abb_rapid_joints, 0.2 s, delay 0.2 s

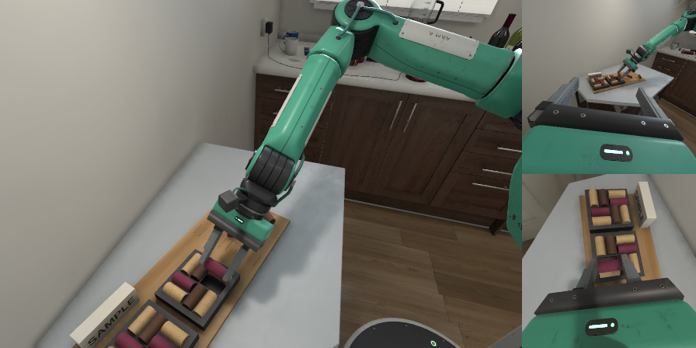R joints 102 22 -124 97 -107 23 17, 654 21 83, 37 52 -77, 91 -35 21, 46. L joints -15 38 53 128 114 -73 136, 408 422 295, 68 -72 -13, -73 -67 -12, 110. Torso joints 651. Base. Camera 542 306 554, 10 -77 -63, -99 -16 4
T_ROB_R: MoveAbsJ [102.2,21.6,-124.2,97.0,-107.0,22.7,16.9], vmax, fine, tool0;
T_ROB_R: g_MoveTo 46.1;
T_ROB_L: MoveAbsJ [-14.7,38.5,52.9,127.7,114.1,-73.2,136.1], vmax, fine, tool0;
T_ROB_L: g_MoveTo 110.0;
Set_torso [650.9];
Set_base [0.0,0.0,0.0];

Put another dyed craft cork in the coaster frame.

T_ROB_R: MoveAbsJ [99.6,19.7,-123.6,94.6,-109.4,22.8,18.3], vmax, fine, tool0;
T_ROB_R: g_MoveTo 38.3;
Set_base [-0.1,-0.1,0.0];
